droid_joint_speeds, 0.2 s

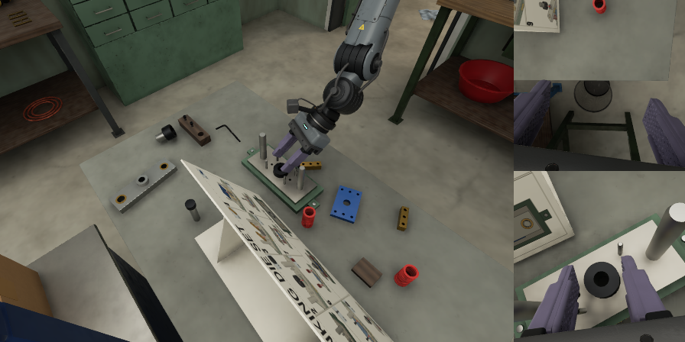R joints 27 60 -84 74 9 -27 -81, 471 -512 71, 63 -23 -74, -34 -94 0, 44. L joints 94 11 -115 97 -58 -3 -107, 452 -9 308, 9 -13 -99, -97 20 -11, 94. Torso joints 670. Base. Camera 799 -187 627, -36 -49 -79, -76 65 -5

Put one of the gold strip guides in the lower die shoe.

[-0.02, 0.48, 0.02, 0.84, -0.02, -0.31, -0.07, 0.59, 0.00, 0.00, 0.00, 0.00, 0.00, 0.00, 0.00, 0.00, 0.000, 0.000, 0.000, 0.00]
